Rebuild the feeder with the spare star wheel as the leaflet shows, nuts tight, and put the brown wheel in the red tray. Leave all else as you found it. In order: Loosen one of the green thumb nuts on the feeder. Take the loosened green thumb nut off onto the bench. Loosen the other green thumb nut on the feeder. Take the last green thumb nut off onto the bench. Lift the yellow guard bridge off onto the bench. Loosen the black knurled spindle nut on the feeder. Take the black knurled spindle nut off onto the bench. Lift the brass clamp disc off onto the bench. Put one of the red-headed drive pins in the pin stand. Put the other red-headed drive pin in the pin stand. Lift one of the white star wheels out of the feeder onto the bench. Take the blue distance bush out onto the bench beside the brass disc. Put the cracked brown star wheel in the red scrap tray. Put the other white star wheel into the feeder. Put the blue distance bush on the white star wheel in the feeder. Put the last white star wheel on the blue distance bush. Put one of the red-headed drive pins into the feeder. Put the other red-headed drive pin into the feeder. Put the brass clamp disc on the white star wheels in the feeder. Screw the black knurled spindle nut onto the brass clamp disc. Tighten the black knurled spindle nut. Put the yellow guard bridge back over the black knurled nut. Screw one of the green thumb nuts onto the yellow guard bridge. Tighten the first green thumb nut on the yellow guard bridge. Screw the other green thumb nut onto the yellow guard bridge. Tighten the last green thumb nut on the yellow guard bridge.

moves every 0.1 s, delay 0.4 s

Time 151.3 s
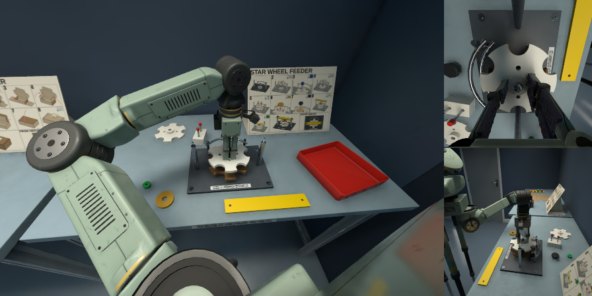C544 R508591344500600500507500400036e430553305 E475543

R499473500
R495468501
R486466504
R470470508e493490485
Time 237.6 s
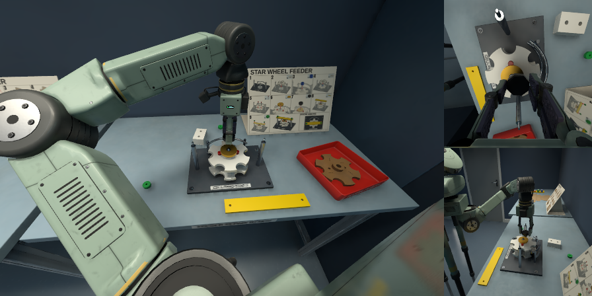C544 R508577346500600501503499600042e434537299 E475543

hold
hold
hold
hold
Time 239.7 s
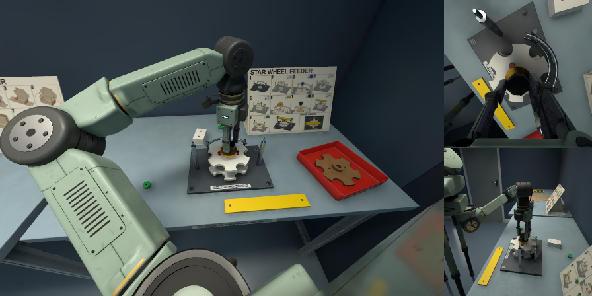C544 R508582344500600500546500589042e432546303 E475543

R500502500500557499500e499502500
R500502500500556499500e499503501
R500501500500556499500e499501499
R500501500500556499500e499503500
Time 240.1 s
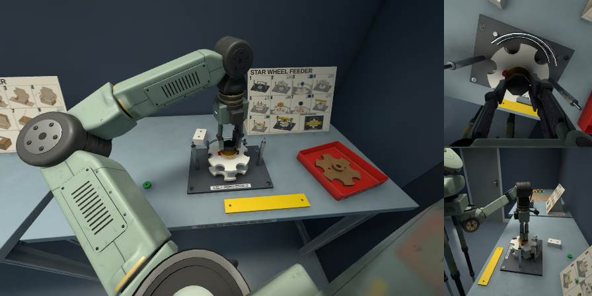C544 R508582344500600500596500529042e432548304 E475543

R500501500500555499500e499502500
R500501500500555499500e500500500
R500501500500555499500e499503501
R500501500500555499500e500501500
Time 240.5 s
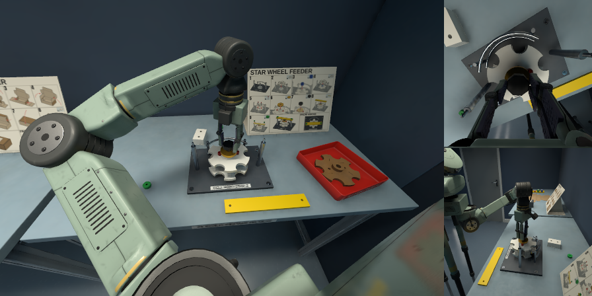C544 R508582344500600500587500450042e432548304 E475543

R500501500500555499500e500501500
R500501500500554499500e500502500
R500501500500555500500e499501500
R500501500500555500500e500503502
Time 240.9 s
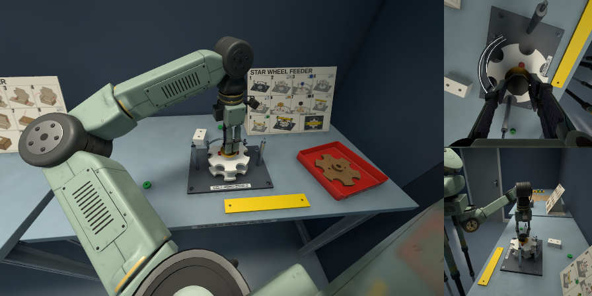C544 R508582344500600500524500403042e432549304 E475543

R500501500500556500500e500500500
R500501500500555500500e500501500
R500501500500555500500e500501500
R500501499500555500500e500500500
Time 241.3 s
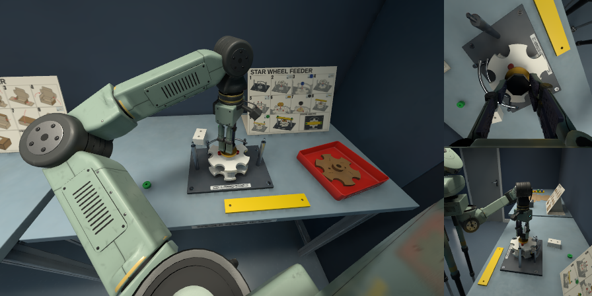C544 R508582344500600500447500415042e432549304 E475543

R500501499500554500500e499503501
R500501499500554500500e499499499
R500501500500555500500e499505502
R500501500500551500500
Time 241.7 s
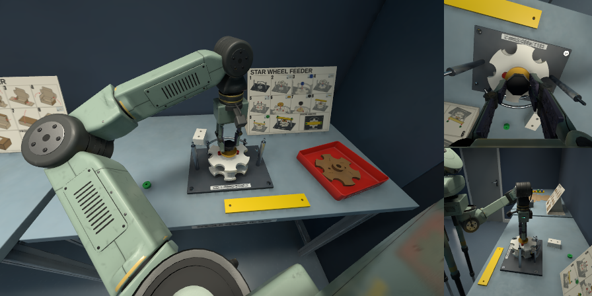C544 R508582344500600500402500480042e432549304 E475543

R500501500500533500500
hold
hold
hold
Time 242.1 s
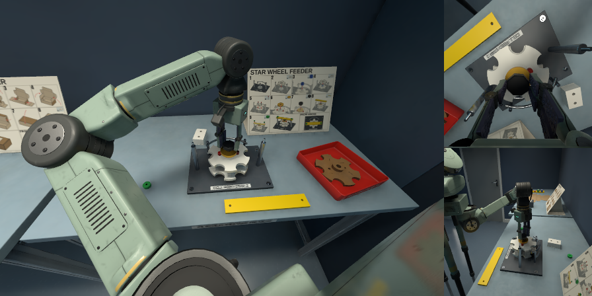C544 R508582344500600500418500557042e432550305 E475543

R500501500500477500510
R500501500500454500509
R499501500500444500500e498473482
R499499500500444500500
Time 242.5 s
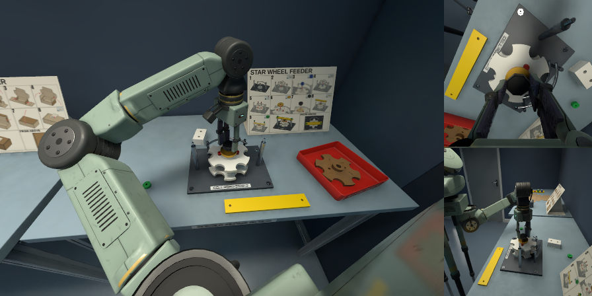C544 R508582344500600500437500578042e433553307 E475543

R500499500500444500500
R501499500500443499500e501487492
R500500500500443499500e499498498
R499500500500444500500e499501500
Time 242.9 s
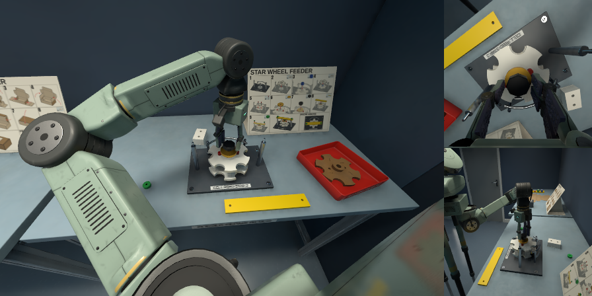C544 R508583344500600500407500536051e432546303 E475543

R500500500500444500500e500501500
R500500500500444500500e500501500
R500500500500444500500e500500500
R500500500499444500500e500499500
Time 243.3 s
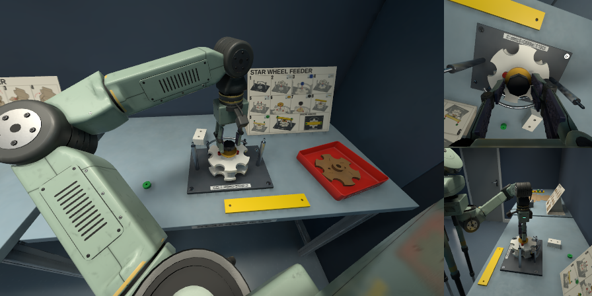C544 R508582344501600500410500456051e432540299 E475543

R500500500500444500500e500500500
R500500500500445500500e499501500
R500500500500445500500e499501500
R500500500500444500500e500500500
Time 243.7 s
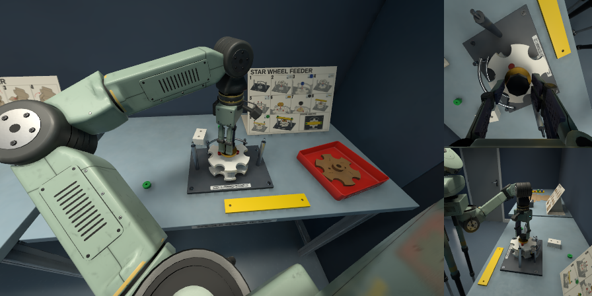C544 R508582344500600500471500404051e432540299 E475543

R500500500500443500500e500500500
R500500500500444500500e499501500
R500500500500444500500e499504502
R500500500500444500500e500500500
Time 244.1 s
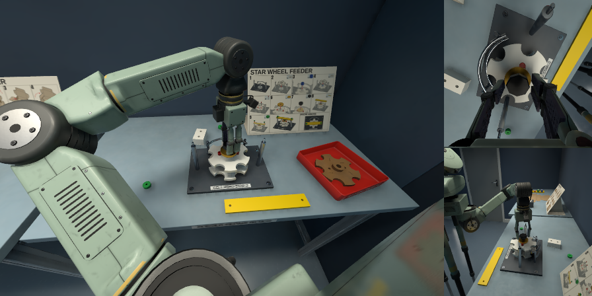C544 R508582344500600500550500413051e432540299 E475543

R500500500500444500500e500499499
R500500500499444500500e500501501
R500500500499443500500e500500500
R500500500500443500500e500499499
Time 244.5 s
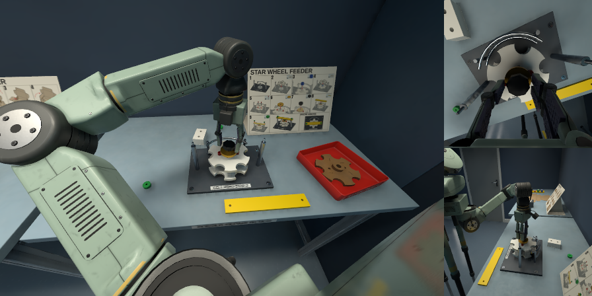C544 R508582344500600500598500478051e432541299 E475543

R500500500500445500500e499503501
R500500500500445500500e500496497
R500500500500445500500e501492495
R500500499500447500500e501491494
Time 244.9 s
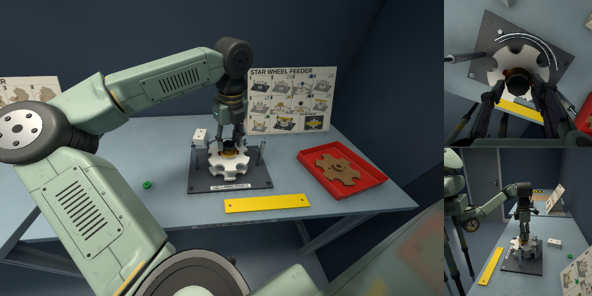C544 R508582344500600499582500557051e432540299 E475543

R500500500500466500500
R500500501500487500500
hold
hold
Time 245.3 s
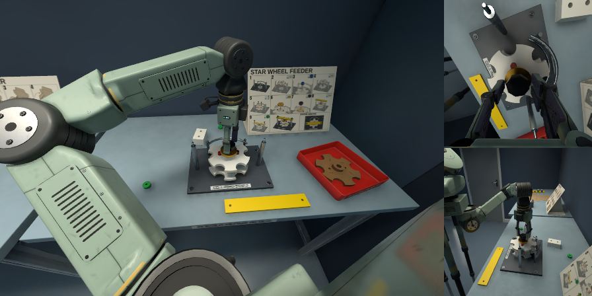C544 R508582344500600500515500599051e433539298 E475543

R500500500500523500460e498514509
R500500499500546500460
R500501500500556500460
R500501500500555500460
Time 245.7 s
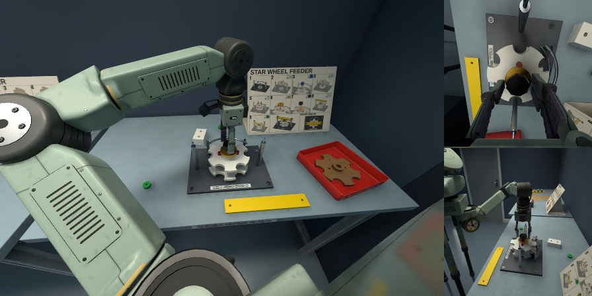C544 R508582344500600500485500599051e433537297 E475543

R500501500500556500490e500515510
R500501500500555500490e500508505
R500501500500556500490e500503502
R500501500500555500500e500500500
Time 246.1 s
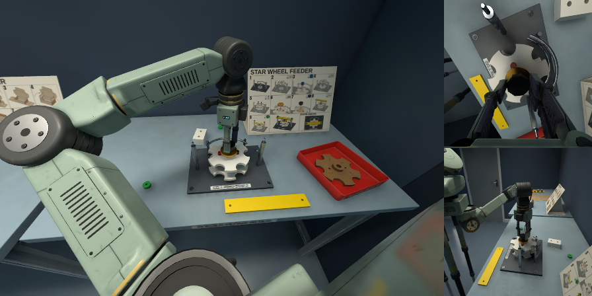C544 R508582344501600500536500593043e432544301 E475543

R500501500500556500500e500502501
R500501500500556500500e500499499
R500501500500556500500e499497497
R500501500500556500500e498501499
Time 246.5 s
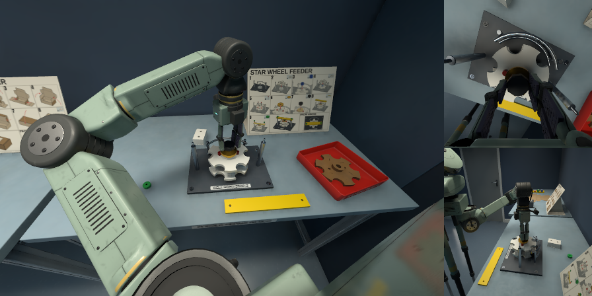C544 R508582344500600500593500537042e432549304 E475543

R500501500500556500500e499500499
R500501500500556500500e499502500
R500501500500557499500e499502500
R500501500500556499500e499500499
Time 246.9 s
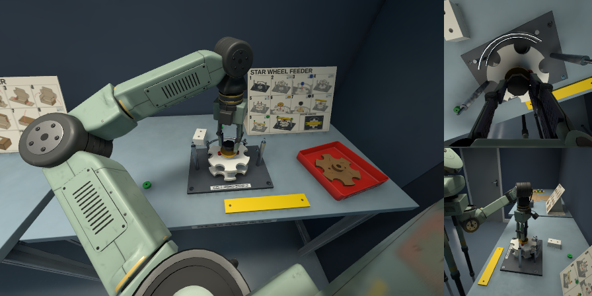C544 R508582344500600500591500458042e432548304 E475543

R500501500500555499500e499503501
R500501500500557500500e499501500
R500501500500556499500e499502500
R500501500500556499500e498502499
